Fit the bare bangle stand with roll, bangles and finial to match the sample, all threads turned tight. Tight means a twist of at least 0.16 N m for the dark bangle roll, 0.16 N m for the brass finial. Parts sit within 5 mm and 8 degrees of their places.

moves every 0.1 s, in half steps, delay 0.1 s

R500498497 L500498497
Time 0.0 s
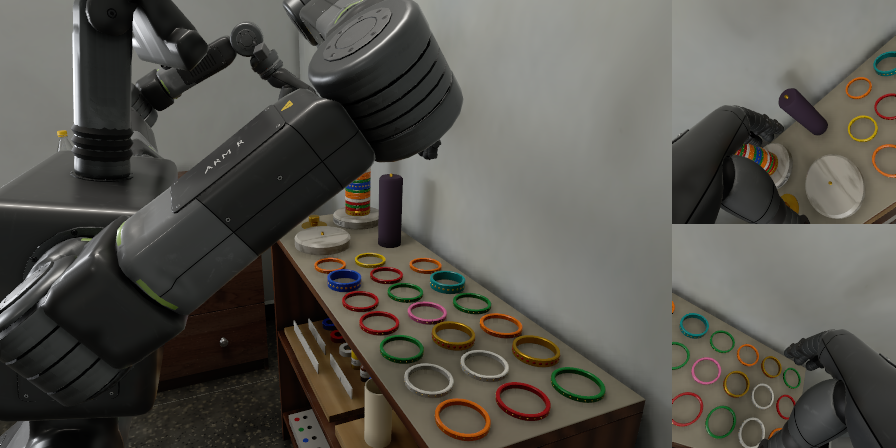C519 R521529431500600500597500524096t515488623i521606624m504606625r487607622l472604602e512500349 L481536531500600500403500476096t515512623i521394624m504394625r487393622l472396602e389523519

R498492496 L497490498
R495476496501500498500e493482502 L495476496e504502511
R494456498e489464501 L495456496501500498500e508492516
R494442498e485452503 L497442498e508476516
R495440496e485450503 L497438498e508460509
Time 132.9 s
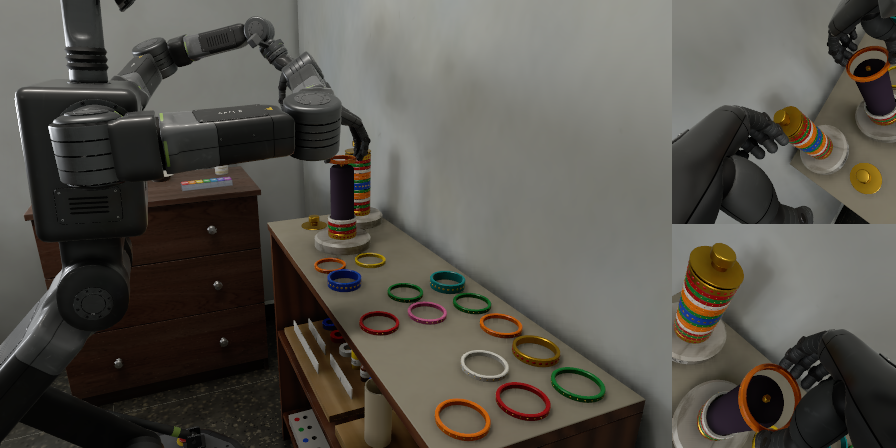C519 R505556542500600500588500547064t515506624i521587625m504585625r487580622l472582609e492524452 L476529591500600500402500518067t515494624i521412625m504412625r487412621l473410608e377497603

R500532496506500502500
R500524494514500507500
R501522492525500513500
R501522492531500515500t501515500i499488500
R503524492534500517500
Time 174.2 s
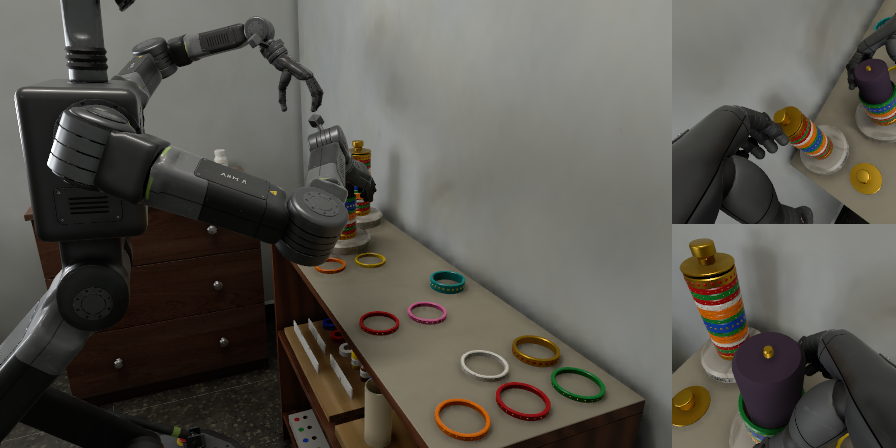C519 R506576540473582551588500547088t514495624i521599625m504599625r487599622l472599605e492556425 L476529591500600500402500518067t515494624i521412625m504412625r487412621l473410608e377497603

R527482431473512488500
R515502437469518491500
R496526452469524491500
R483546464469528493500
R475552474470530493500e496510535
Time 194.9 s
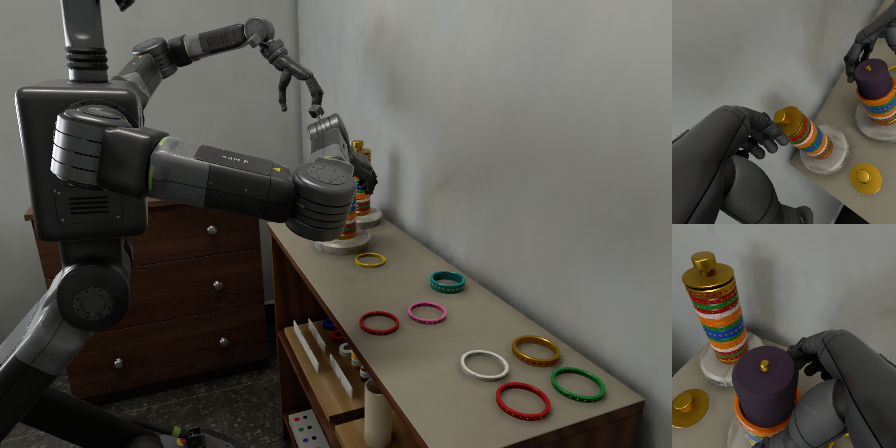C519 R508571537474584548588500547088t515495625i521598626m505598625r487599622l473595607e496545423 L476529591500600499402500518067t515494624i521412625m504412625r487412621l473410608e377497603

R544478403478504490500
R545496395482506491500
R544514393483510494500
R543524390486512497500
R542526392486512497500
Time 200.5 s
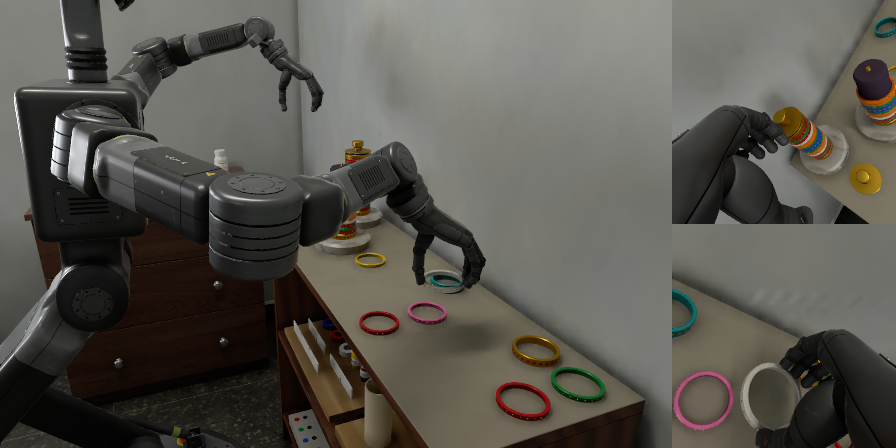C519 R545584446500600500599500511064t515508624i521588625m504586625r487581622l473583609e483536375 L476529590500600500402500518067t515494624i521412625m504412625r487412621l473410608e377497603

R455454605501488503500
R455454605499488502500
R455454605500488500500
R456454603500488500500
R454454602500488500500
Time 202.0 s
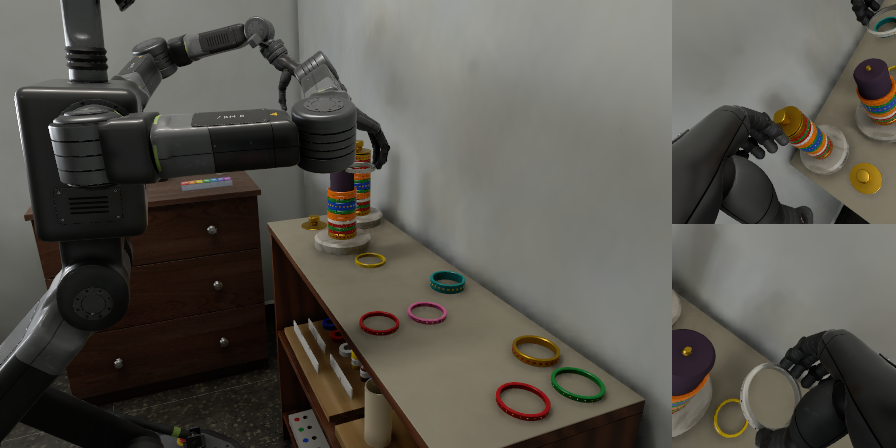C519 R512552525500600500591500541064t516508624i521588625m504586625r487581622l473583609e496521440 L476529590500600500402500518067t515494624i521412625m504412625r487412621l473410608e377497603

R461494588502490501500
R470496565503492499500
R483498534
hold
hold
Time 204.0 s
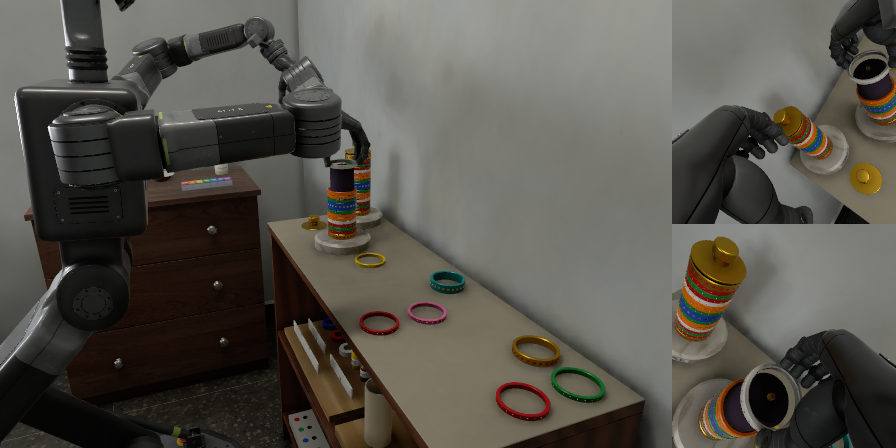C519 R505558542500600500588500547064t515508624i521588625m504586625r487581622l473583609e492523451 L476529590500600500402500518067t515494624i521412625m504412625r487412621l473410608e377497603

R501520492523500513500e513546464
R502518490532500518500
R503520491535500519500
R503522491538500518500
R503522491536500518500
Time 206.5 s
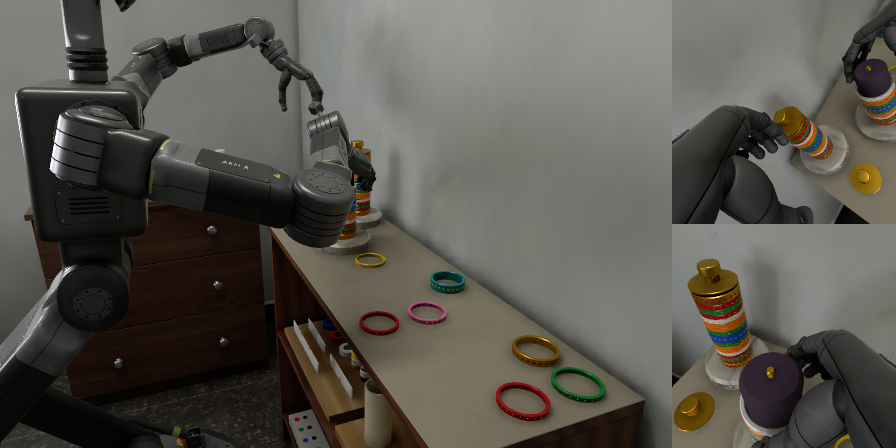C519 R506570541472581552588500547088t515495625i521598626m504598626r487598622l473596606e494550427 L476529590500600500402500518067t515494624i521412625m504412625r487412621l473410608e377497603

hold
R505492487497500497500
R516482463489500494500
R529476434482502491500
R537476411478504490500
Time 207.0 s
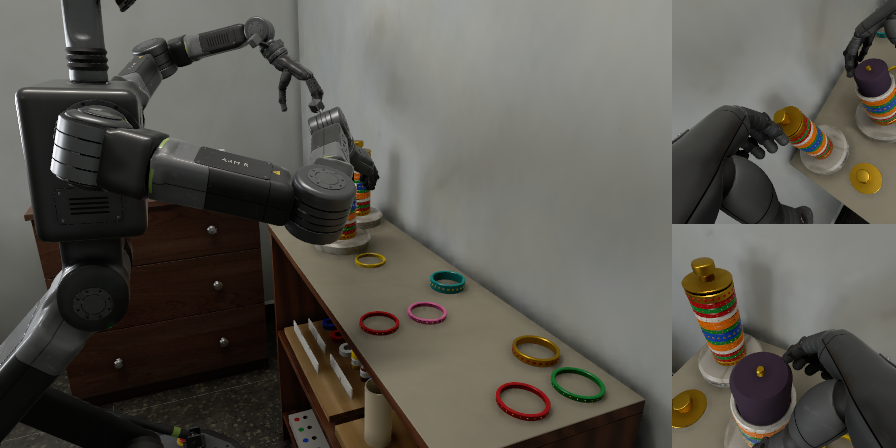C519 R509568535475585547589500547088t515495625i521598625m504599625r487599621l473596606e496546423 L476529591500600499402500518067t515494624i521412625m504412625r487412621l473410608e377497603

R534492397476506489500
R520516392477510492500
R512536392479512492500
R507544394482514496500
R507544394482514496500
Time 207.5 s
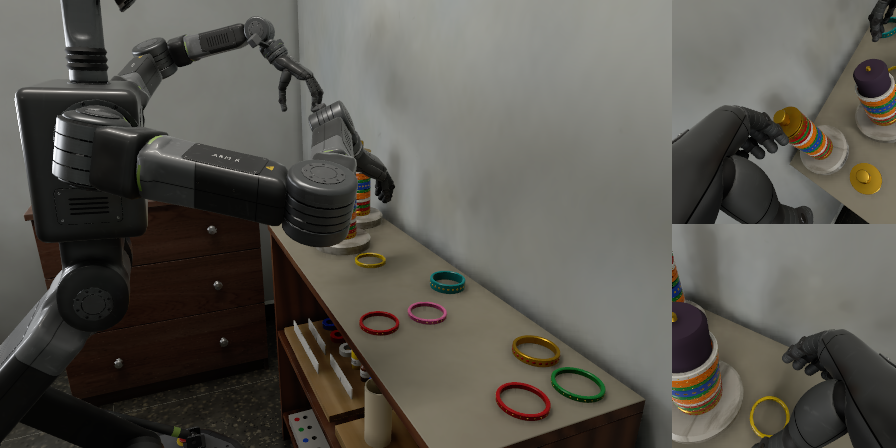C519 R515573509485593532592501538088t515495625i521598625m504599625r487599621l473596606e495543405 L476529590500600500402500518067t515494624i521412625m504412625r487412621l473410608e377498603

R507544394482514496500
R508544392481514495500
R508544392482516496500
R510544393482516496500
R508544392482516496500
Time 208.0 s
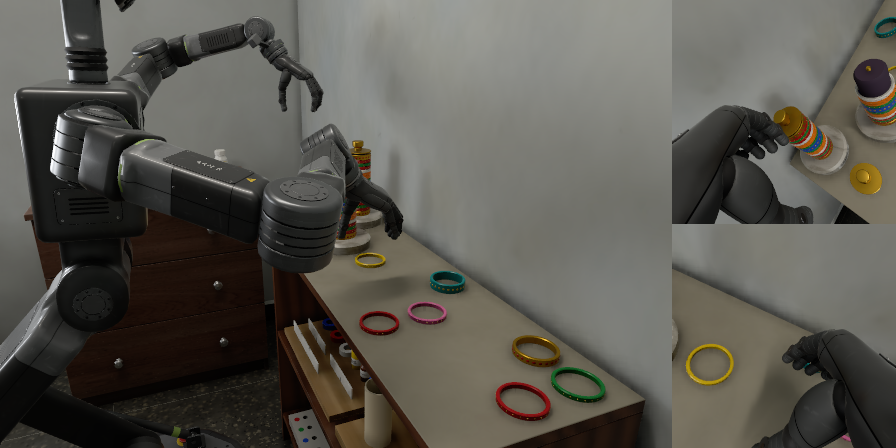C519 R517584482492598520597502525088t515495625i521598625m504599625r487599621l473596606e489543387 L476529590500600499402500518067t515494624i521412625m504412625r487412621l473410608e377498603

R508544392481514495500
R507544394482514496500
R510546393482514496500
R509548395484514496500
R507542405487512495500
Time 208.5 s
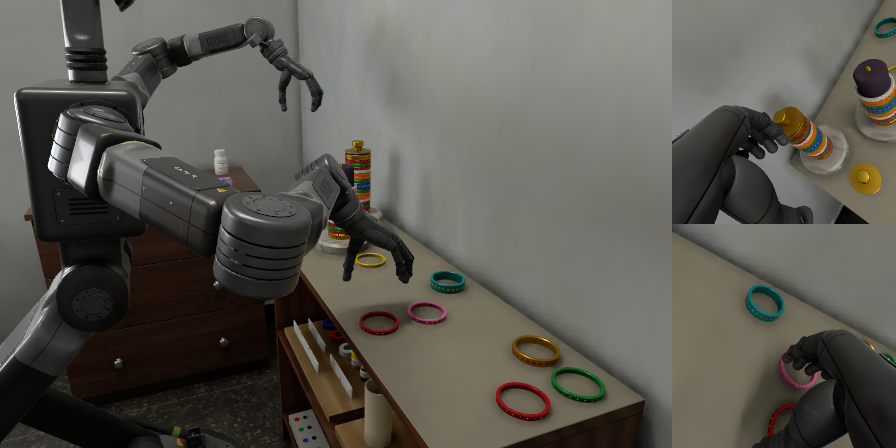C519 R520596455498600506599501513088t515495625i521598625m504599625r487599621l473596606e479543371 L476529590500600500402500518067t515494624i521412625m504412625r487412621l473410608e377498603

R506534426489508496500
R503522452492504497500
R502510477
hold
hold
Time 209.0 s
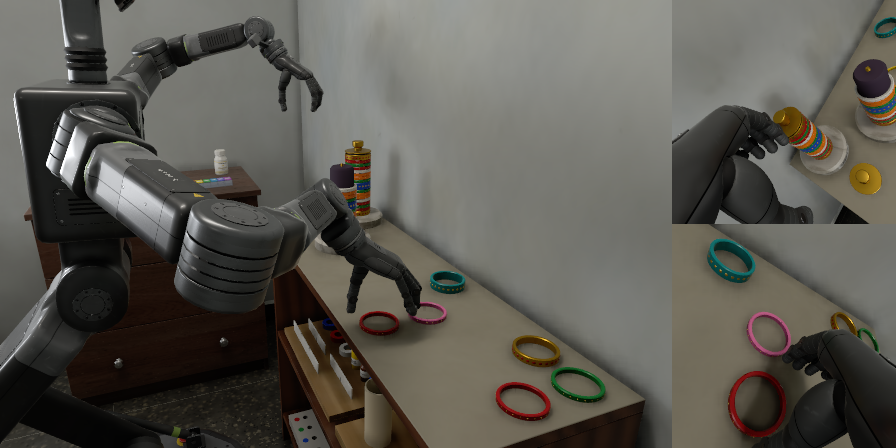C519 R521601444500600500600500509088t515495625i521598625m504599625r487599621l473596606e474542365 L476529590500600500402500518067t515494624i521412625m504412625r487412621l473410608e377498603

hold
hold
hold
R499498502
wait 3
R499520497t500502500i500498500m500498500r500496500l499497501
R499538497t500508500i500492500m500492500r500491500l499492503
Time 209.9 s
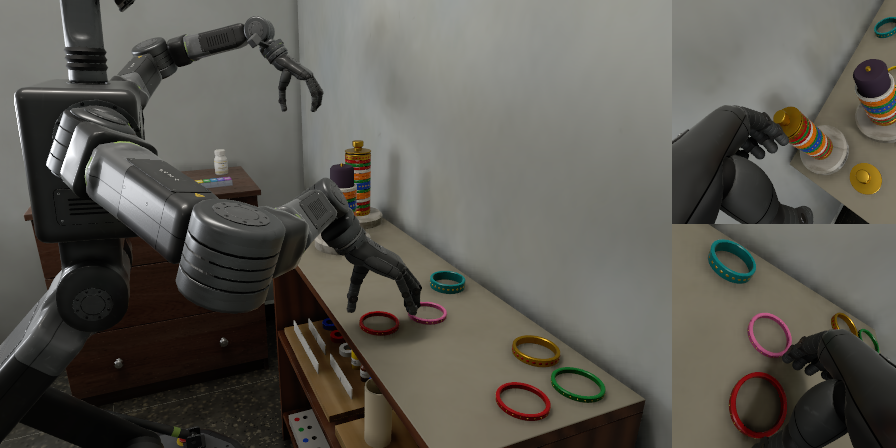C519 R521601445500600500600500509088t515495625i521598625m504599625r487599621l473596606e475543366 L476529590500600500402500518067t515494624i521412625m504412625r487412621l473410608e377498603

R498546499t500511500i500489500m500488500r500487500l500494502
R500532500t499511500i500489500m500488500r500494500l500496500
R498518499t500502500i500499500m500499500r500496500l499501499
R499506497t500509500i500496500m500500499r500497500l499501499
Rt501517500i500492500m500499500l499502499
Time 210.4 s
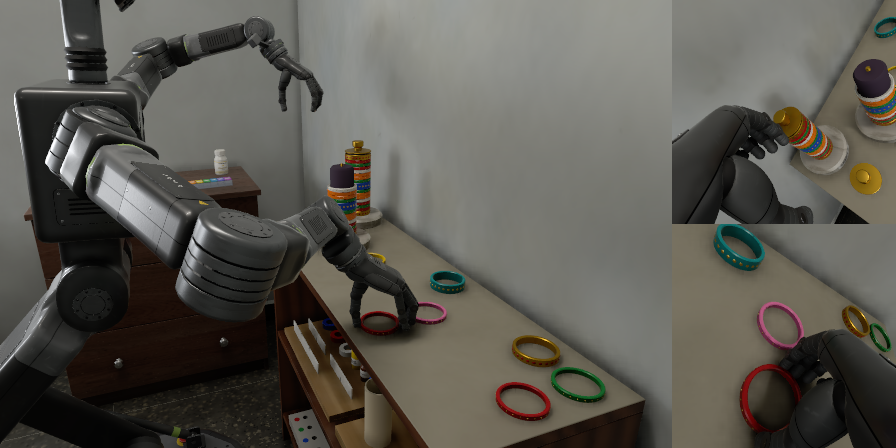C519 R521609445500600500600500509068t515505625i521588626m504587625r487587621l473584611e474545367 L476529590500600500402500518067t515494624i521412625m504412625r487412621l473410608e377498603

Rt501520499i500489500m500496500l499502498
hold
R501500498t501520498i500487499m500493499r500497500l499500498
R500476500
R500446506i499486499l500499500
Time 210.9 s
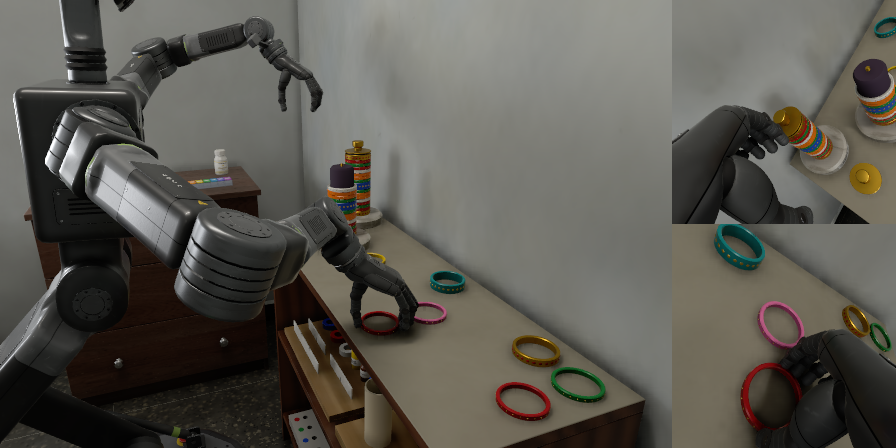C519 R521609445500600500600500509064t515508625i521588625m504587625r488583621l472584609e475545367 L476529590500600500402500518067t515494624i521412625m504412625r487412621l473410608e377498603

R496420528500496500500
R488416555500494500500
R485422582500490500500t502518499i500487500m500495500
R484432596500488500500
R484436601500486500500
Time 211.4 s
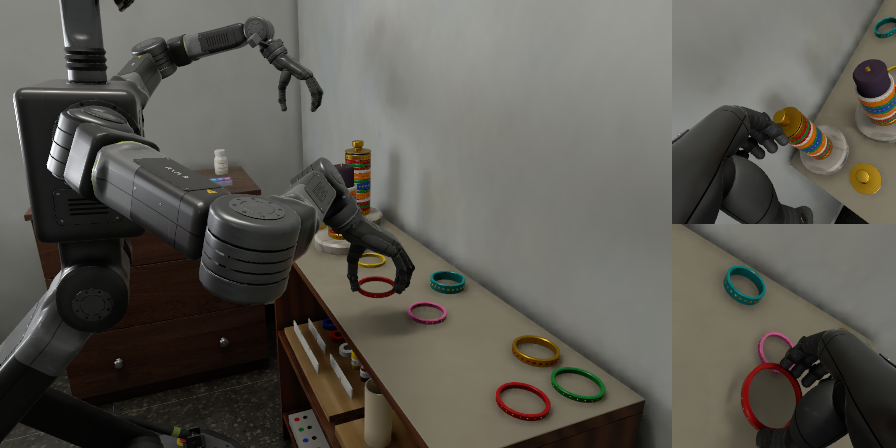C519 R519591457500600501599500514064t515508625i521588625m504586625r488582621l472583609e483542376 L476529590500600500402500518067t515494624i521412625m504412625r487412621l473410608e377498603

R484436603500486500500
R482434602500486500500
R482436602500488500500
R482436602500488500500
R482436602500486500500
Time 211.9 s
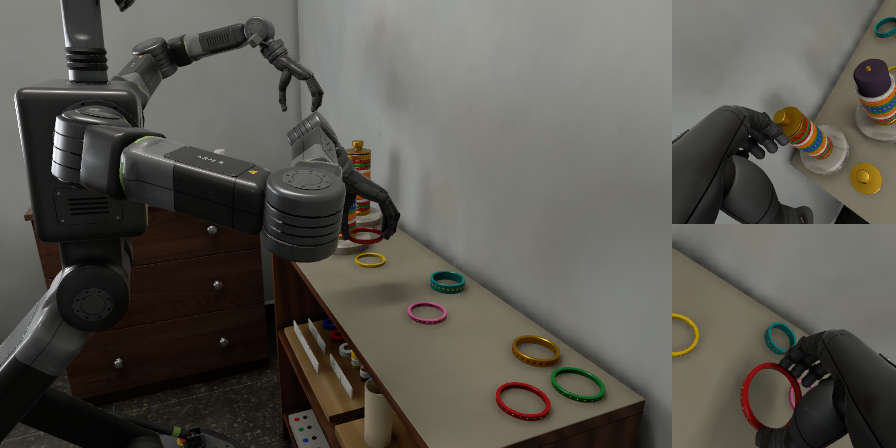C519 R515575482500600500597500525064t516508625i521588625m504586625r488582621l472583609e495538400 L476529590500600500402500518067t515494624i521412625m504412625r487412621l473410608e377498603

R482436600500486500500
R482436600501486498500
R483436598503488499500
R482436600503488499500
R481442604502488501500
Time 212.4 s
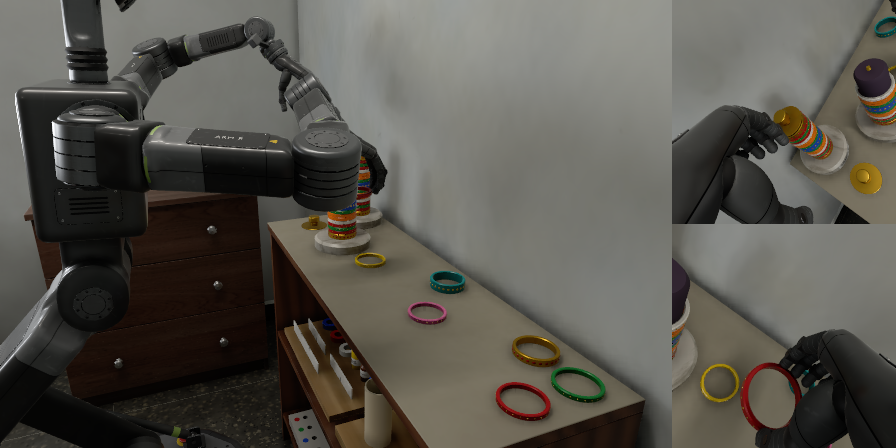C519 R511560508500600500593500536064t516508625i521588625m504586625r488582621l472583609e498529424 L476529591500600500402500518067t515494624i521412625m504412625r487412621l473410608e377498603

R480452608500488500500
R481470610500488500500
R481482610501488498500
R483492592503490499500
R487496570503494499500
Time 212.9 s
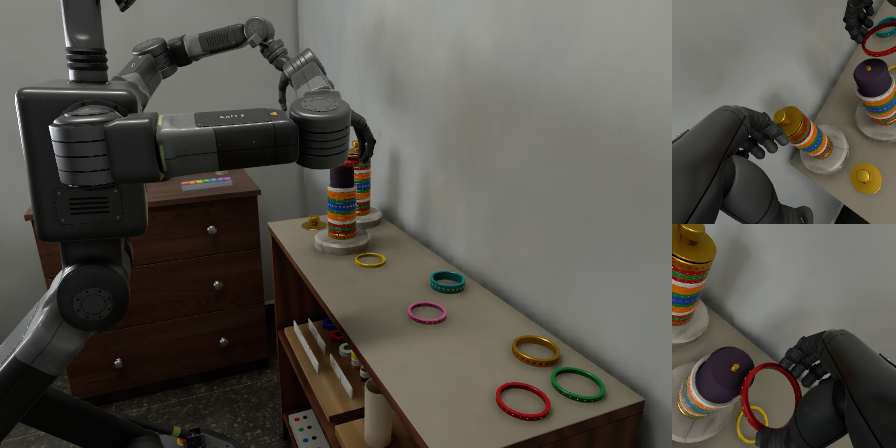C519 R506552536499600499589501545064t516508625i521588625m504586625r488582621l472583609e493522449 L476530591500600500402500518067t515494624i521412625m504412625r487412621l473410608e377497603

R493498536
hold
hold
R500498496
hold
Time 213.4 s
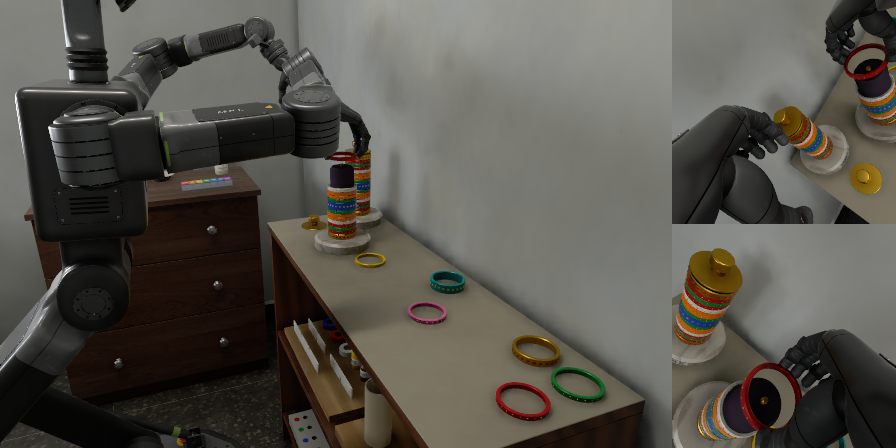C519 R505552542500600500588500547064t516508625i521588625m504586625r488582621l472583609e492522453 L476529590500600500402500518067t515494624i521412625m504412625r487412621l473410608e377497603

hold
hold
hold
hold
R498512495
R498528495e500524500
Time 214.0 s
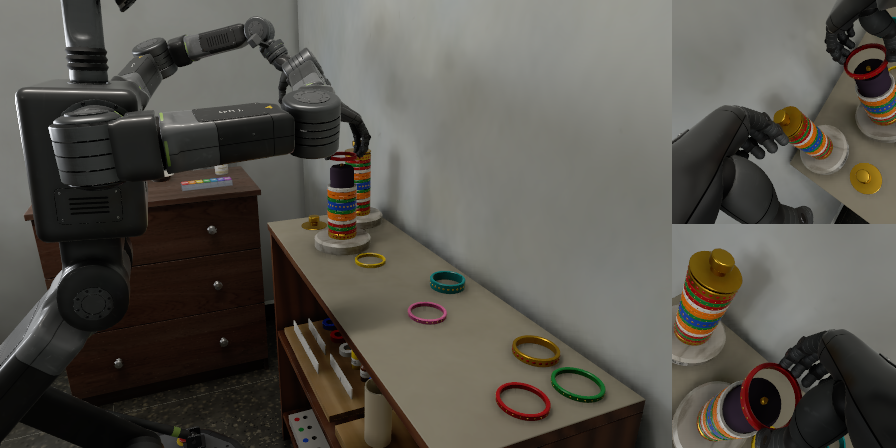C519 R505552543500600500588500547064t516508625i521588625m504586625r488582621l472583609e492522453 L476529590500600500402500518067t515494624i521412625m504412625r487412621l473410608e377497603

R498536495
R499534497
R499536497
R499540497
R499540497
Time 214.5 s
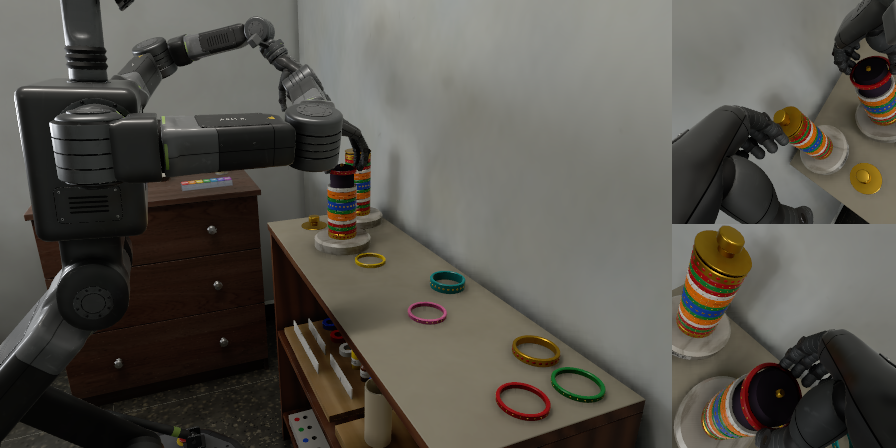C519 R505562542500600500588500547064t516508625i521588625m504586625r488582621l472583609e492528452 L476529590500600500402500518067t515494624i521412625m504412625r487412621l473410608e377497603

R499538497i498487500m501495500
R499522497
R499508497
Rt501519498
hold
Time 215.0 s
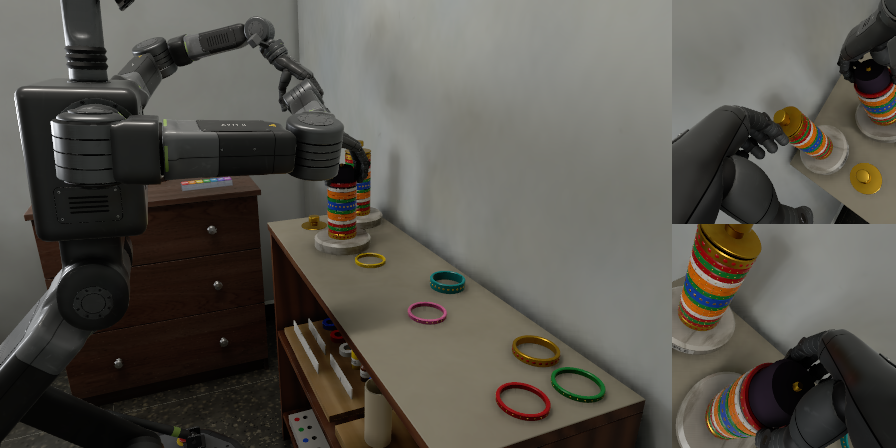C519 R505568542500600500588500547064t516508625i520588626m504587625r488582621l472583609e492531452 L476529590500600500402500518067t515494624i521412625m504412625r487412621l473410608e377497603

hold
Rt500510500i500493500m501497500
Rt500499500i500499500m500499500
Rt500499500i500501500m500501500r500501500l500501500
Rt500499500i500502500m500502500r500502500l500502500
Rt500499500i500502500m500503500r500503500l500503500
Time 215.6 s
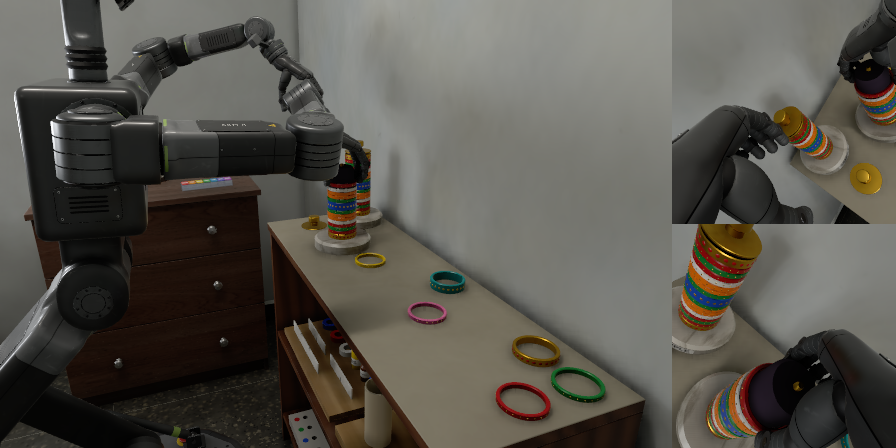C519 R505568542500600500588500547068t516505624i520590625m504588626r487583621l472585609e492531452 L476529590500600500402500518067t515494624i521412625m504412625r487412621l473410608e377497603

Rt500498500i500503500m500503500r500504500l500503500
Rt500492500i500508500m500508500r500513500l501508499
Rt500490500i500508500m500509500r500513500l501510497
Ri500504500r500510500
Rl499505498
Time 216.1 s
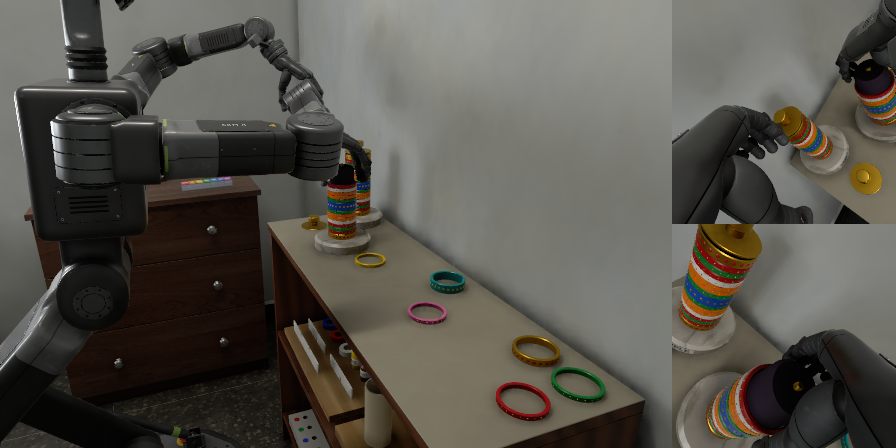C519 R505568542500600500588500547088t515495625i520599626m504598626r487597621l473596606e492531452 L476529590500600500402500518067t515494624i521412625m504412625r487412621l473410608e377497603

R506492483l499503499
R520482458
R534476430i501500500
R548476409500502500500e523500419
R555488397500504500500e521508410
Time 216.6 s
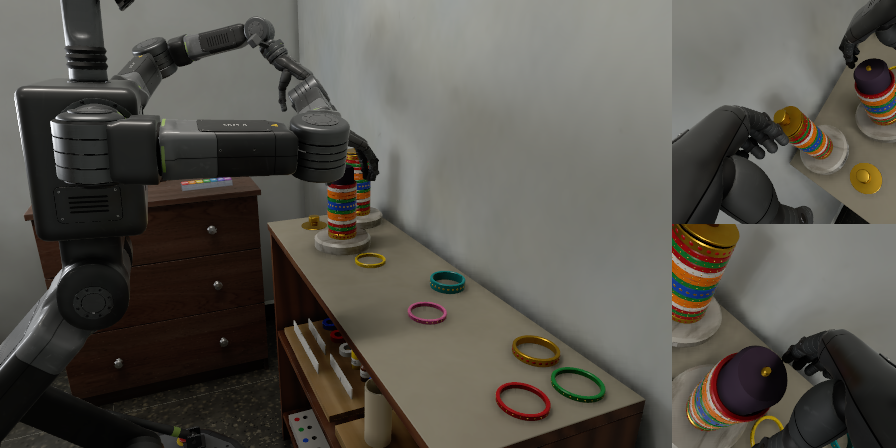C519 R511564531500600500589500546089t515495624i521598626m504599626r487599622l472599605e496530441 L476529590500600499402500518067t515494624i521412625m504412625r487412621l473410608e377497603

R560506394500508500500e516514406
R560520396500508500500e510514410
R561526399499510502500e503518410
R561526397500510500500
R560526396500510500500
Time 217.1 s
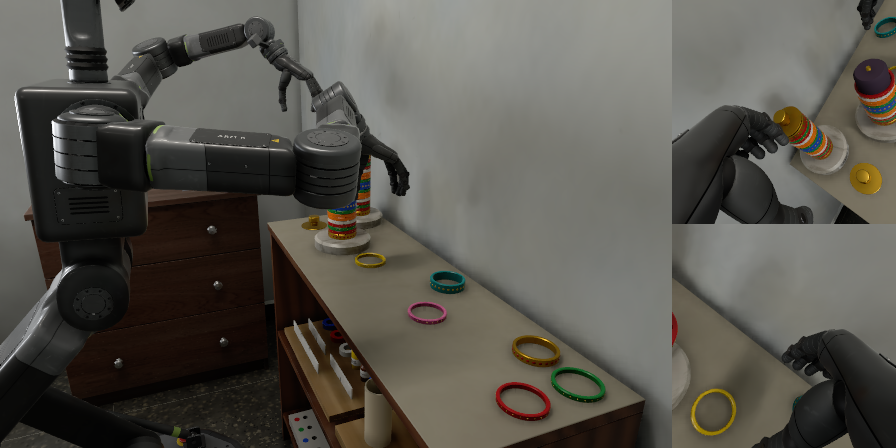C519 R526569506500600500592500540089t515495624i521598626m504599626r487599622l472599605e498534417 L476529591500600499402500518067t515494624i521412625m504412625r487412621l473410608e377497603

R560526396500510500500
R561528397500510500500
R561528397500510500500
R561526397498510499500
R560526394500510500500
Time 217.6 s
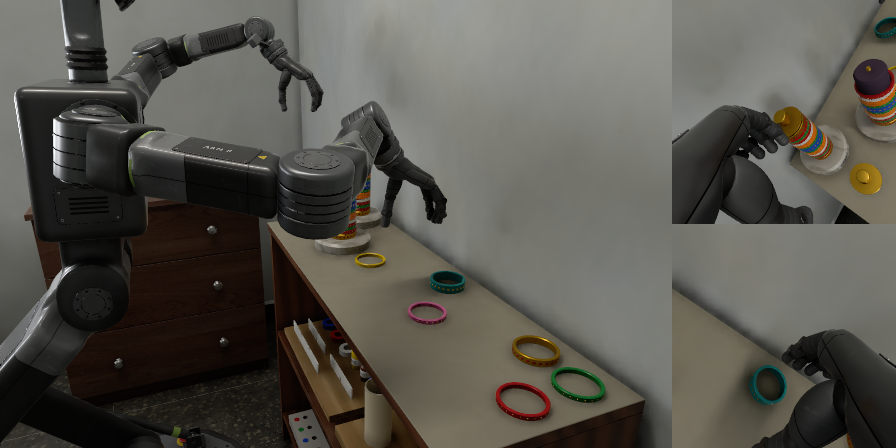C519 R542576480500600500595500532089t515495624i521598626m504599626r487599622l472599605e494537397 L476529590500600500402500518067t515494624i521412625m504412625r487412621l473410608e377497603

R560526396500510500500
R561526397500510500500
R561526399500510500500
R561526399500510500500
R560526396500512500500
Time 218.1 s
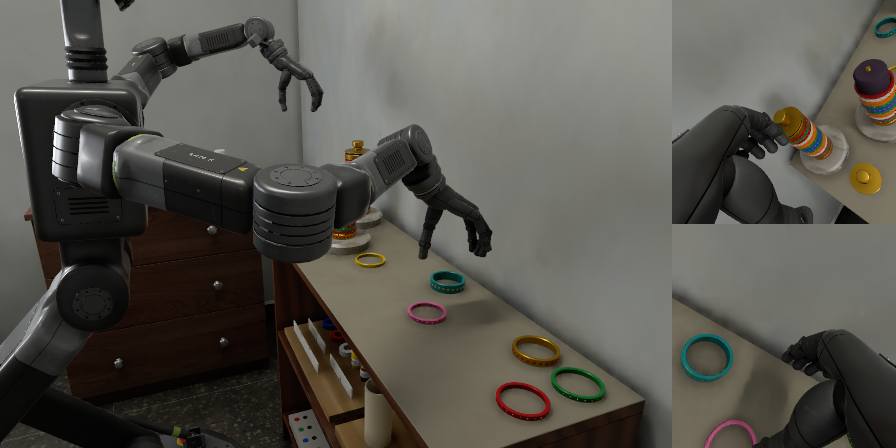C519 R557583455499600500597501524089t515495624i521598626m504599626r487599622l472599605e488538384 L476529590500600500402500518067t515494624i521412625m504412625r487412621l473410608e377497603

R560528396501510498500
R561526397501510498500
R561526399501510498500
R558526400498510499500
R559528398498510499500
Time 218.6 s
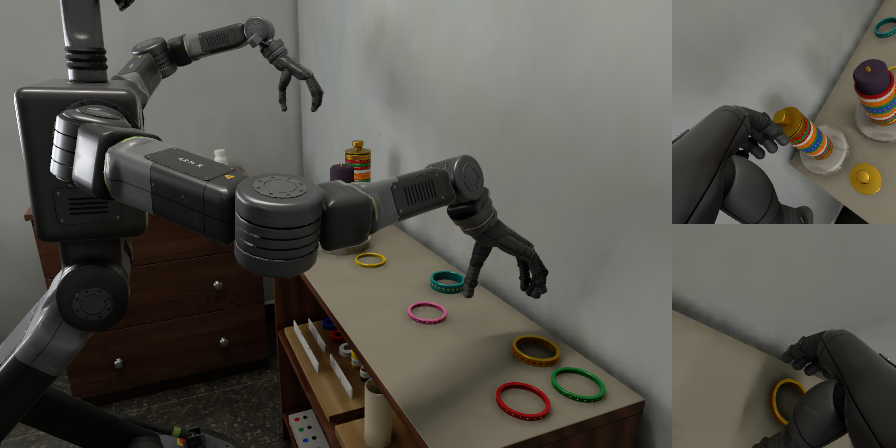C519 R573590430499600500599501515089t515495624i521598626m504599626r487599622l472599605e485539379 L476529590500600500402500518067t515494624i521412625m504412625r487412621l473410608e377497603

R560526401500510500500
R560530401501512498500
R557534402501512498500
R551534412499510497500
R541530430499508497500
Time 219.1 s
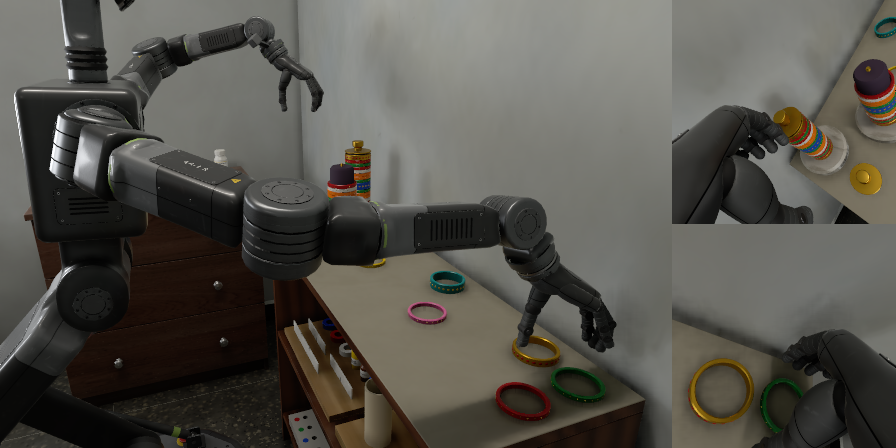C519 R587599406499600501600501506089t515495624i521598626m504599626r487599622l472599605e488542384 L476529590500600500402500518067t515494624i521412625m504412625r487412621l473410608e377497603

R527520457499506497500
R511508481
hold
hold
hold
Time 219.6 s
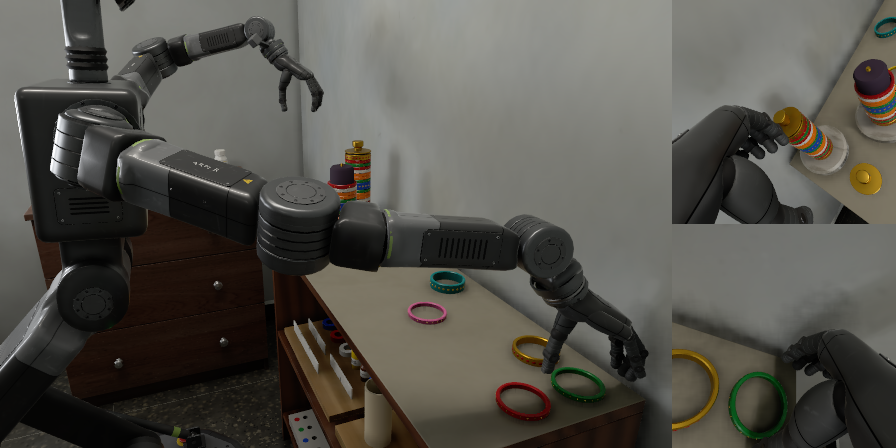C519 R591602400500600500600500504089t515495624i521598626m504599626r487599622l472599605e490543389 L476529590500600500402500518067t515494624i521412625m504412625r487412621l473410608e377497603

hold
hold
hold
R497496501
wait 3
R497516501t500505500i500495500m500495500r500494500l500496502
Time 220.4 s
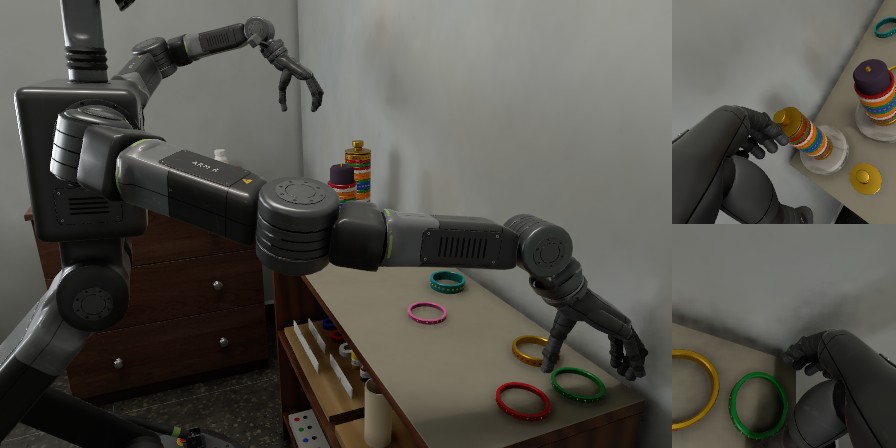C519 R591601400500600500600500504089t515495624i521598626m504599626r487599622l472599605e490543389 L476529590500600500402500518067t515494624i521412625m504412625r487412621l473410608e377497603

R496536500t500511500i500490500m500489500r500489500l501491504
R494544504t499511500i500489500m500488500r500488500l501490503e505506515
R497532501t499504500i500501500m500499500r500496500l500495502e508490514
R499514497t500505500i500498500m500499500r500496500l500496500e508486507
Rt501513500i499493500m500497500r500497500l500497500
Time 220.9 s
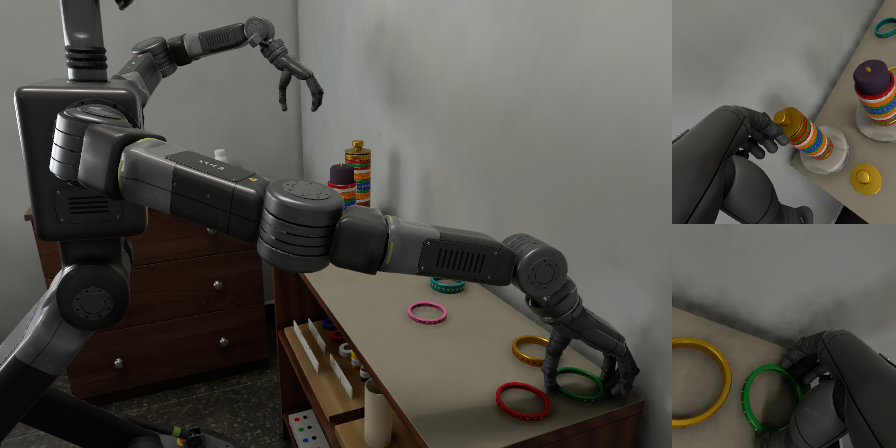C519 R591609401501600500600499504069t515505625i521590626m504588625r487587622l473588609e491543391 L476529590500600500402500518067t515494624i521412625m504412625r487412621l473410608e377497603

Rt501521499i499488500m500495500
hold
Rt501520498i500488499m500493499r500498500l500498500
R499498497
R498474499i500487499r500498500
R493444506
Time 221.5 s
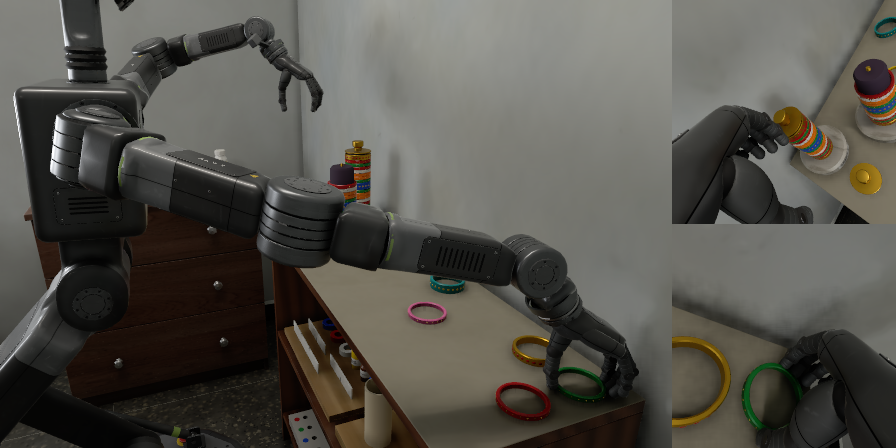C519 R591609400500600500600500504064t515508625i521588625m504587625r488583622l473584609e491542391 L476529590500600500402500518067t515494624i521412625m504412625r487412621l473410608e377497603

R480424531500498500500
R462426558500494500500t500518499i499488500
R446440583500492500500
R440452593500492500500
R440460599501492503500
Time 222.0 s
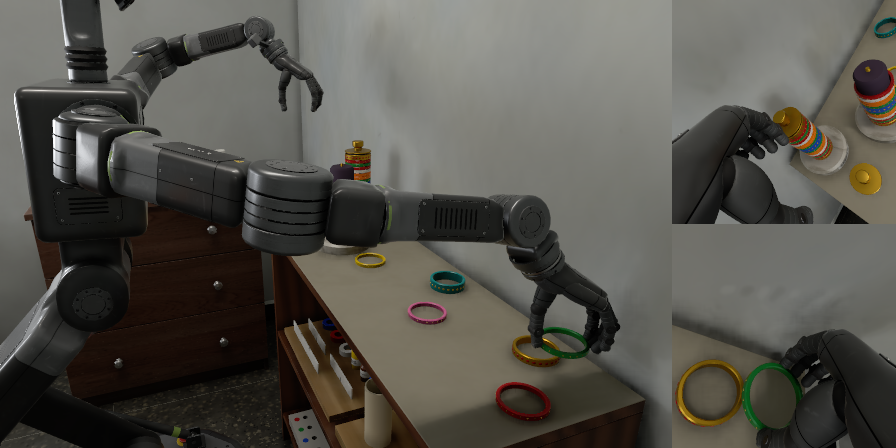C519 R583593413501600500600499507064t515508625i521588625m504587625r488582622l473584609e487532379 L476529590500600500402500518067t515494624i521412625m504412625r487412621l473410608e377497603

R440462599501490503500
R440460599500490500500
R438458599500490500500
R437458601502492501500
R437460601501492503500
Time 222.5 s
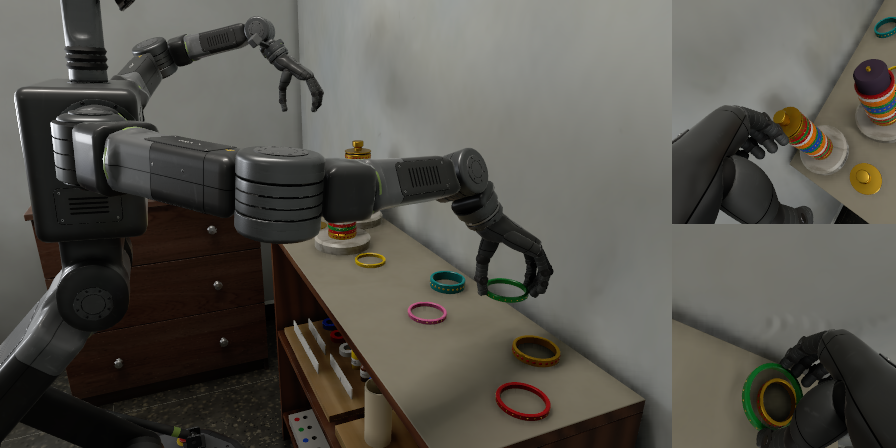C519 R568584437500600500599500515064t514508625i521588625m504587625r488582622l473584609e487529379 L476529590500600500402500518067t515494624i521412625m504412625r487412621l473410608e377497603

R438460599500490500500
R438462599500490500500
R438460599500490500500
R438460599499490502500e521478546
R439462597499490502500e522476551
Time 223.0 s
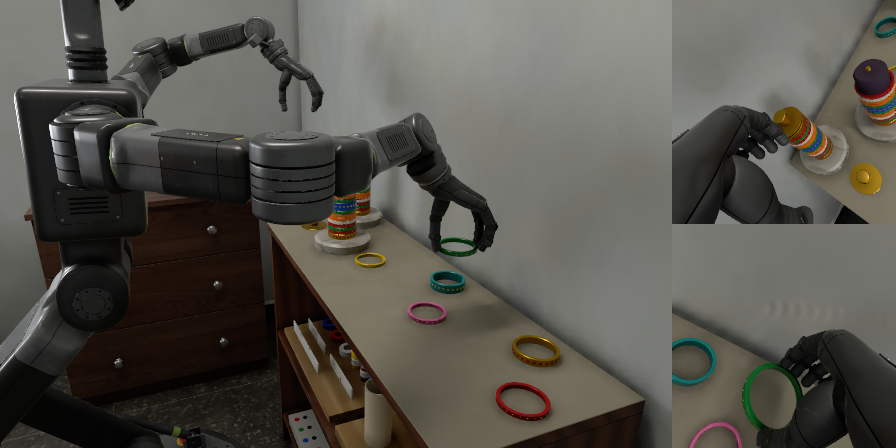C519 R553575462500600500597500523064t514508625i521588625m504587625r488582622l473584609e491525388 L476529590500600500402500518067t515494624i521412625m504412625r487412621l473410608e377497603

R438460599502492501500
R439462597502492501500
R441460598500490500500
R438460599500490500500
R439460597500490500500
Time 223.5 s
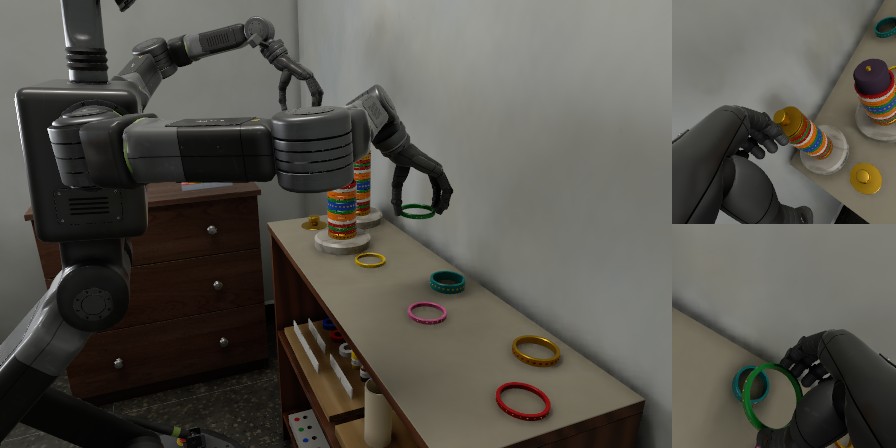C519 R538566487500600500595500530064t514508625i521588625m504587625r488582622l473584609e496520403 L476529590500600500402500518067t515494624i521412625m504412625r487412621l473410608e377498603

R439460597502492501500
R439460597500492500500
R439462597500490500500
R439460597500490500500
R438466599502490501500
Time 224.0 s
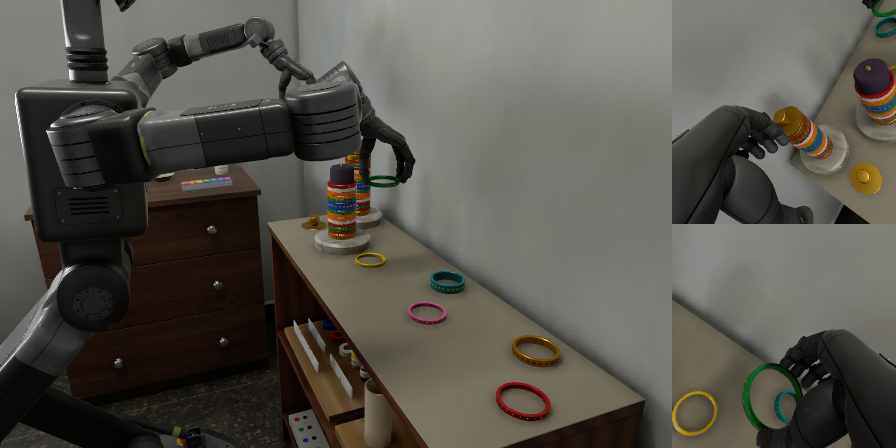C519 R524556511500600500593500537064t514508625i521588625m504587625r488582622l473584609e497514425 L476529591500600500402500518067t515494624i521412625m504412625r487412621l473410608e377498603

R438470599502490501500
R437480601500490500500
R439488597500490500500
R447496581500492500500
R461496560503494499500
